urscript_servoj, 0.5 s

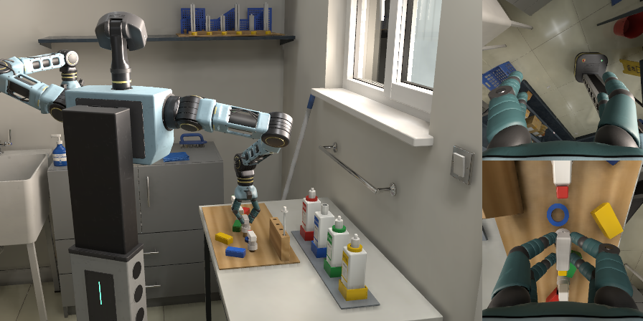R joints 55 79 -97 117 -116 63 108, 307 -341 79, -9 -4 -100, -47 88 0, 15, tips 19 -14 130, 19 17 131, -19 16 131, -19 -15 130. L joints 29 112 -14 118 115 -95 111, 342 410 436, 0 0 -100, 0 -100 0, 112, tips 19 66 131, 19 -66 131, -19 -66 131, -19 66 131. Torso joints 833. Base. Camera -1424 -888 840, 91 30 -28, 31 -95 0
servoj([0.9573, 1.3713, -1.6855, 2.0449, -2.0244, 1.1000, 1.8908]) # right
rq_move(221) # right
set_thumb([0.019, -0.014, 0.130]) # right
set_index([0.019, 0.017, 0.131]) # right
set_middle([-0.019, 0.016, 0.131]) # right
set_ring([-0.019, -0.015, 0.130]) # right
servoj([0.4979, 1.9546, -0.2410, 2.0548, 2.0028, -1.6566, 1.9322]) # left
rq_move(0) # left
set_thumb([0.019, 0.066, 0.131]) # left
set_index([0.019, -0.066, 0.131]) # left
set_middle([-0.019, -0.066, 0.131]) # left
set_ring([-0.019, 0.066, 0.131]) # left
set_torso([0.833])
set_base([0.000, 0.000, 0.0000])

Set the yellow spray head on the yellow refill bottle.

servoj([1.0866, 1.7746, -1.5151, 2.2739, -1.7725, 1.2783, 1.4083]) # right
rq_move(255) # right
set_thumb([0.019, 0.013, 0.114]) # right
set_index([0.019, -0.024, 0.102]) # right
set_middle([-0.019, -0.025, 0.101]) # right
set_ring([-0.019, 0.025, 0.102]) # right
